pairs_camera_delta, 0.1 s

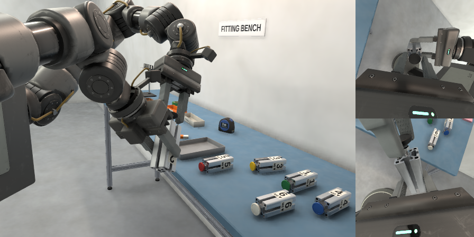R -26 68 621, 47 68 57, 83 -12 -54, 40. L -14 -10 657, -14 90 -41, -77 -36 -53, 38. Camera 419, 2 -97 -26

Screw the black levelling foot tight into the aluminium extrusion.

R: position x=-1 y=+0 z=-1 rotation rx=+0.1 ry=+0.0 rz=+0.0 grip=-10 | L: position x=-1 y=-1 z=-1 rotation rx=+4.0 ry=-28.2 rz=+13.2
